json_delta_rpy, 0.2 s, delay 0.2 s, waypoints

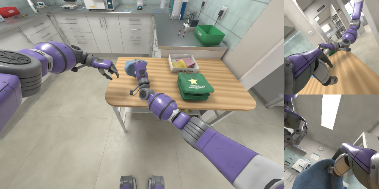R 687 40 963, 95 24 -21, 20 5 98, 1, tips 15 37 123, 16 60 125, 6 45 63, -10 43 56. L 605 172 919, 0 -38 -93, 0 93 -38, 20, tips 15 -22 124, 16 -71 125, 6 -44 74, -10 -40 66. Base. Head 0 52. Camera 160 0 1311, 62 0 -78, 0 -100 0

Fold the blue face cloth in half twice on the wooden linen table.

{"right": {"position": {"x": 4.7, "y": 0.3, "z": -4.1}, "rotation": {"roll": 0.0, "pitch": 0.5, "yaw": 0.0}, "grip": 0.00, "thumb": {"thumb_x": 1.3, "thumb_y": 12.1, "thumb_z": -4.1}, "index": {"index_x": 2.3, "index_y": -16.0, "index_z": -6.0}, "middle": {"middle_x": -0.1, "middle_y": -0.7, "middle_z": 0.7}, "ring": {"ring_x": 0.0, "ring_y": -0.8, "ring_z": 0.4}}, "left": {"rotation": {"roll": 0.1, "pitch": 0.0, "yaw": 0.4}, "thumb": {"thumb_x": 0.2, "thumb_y": -0.7, "thumb_z": 0.0}, "index": {"index_x": -0.1, "index_y": -0.1, "index_z": 0.0}, "middle": {"middle_x": 0.0, "middle_y": 0.1, "middle_z": 0.0}, "ring": {"ring_x": 0.0, "ring_y": -0.3, "ring_z": -0.7}}, "base": {"forward": 0.5, "left": 0.0, "turn_left": 0.0}}
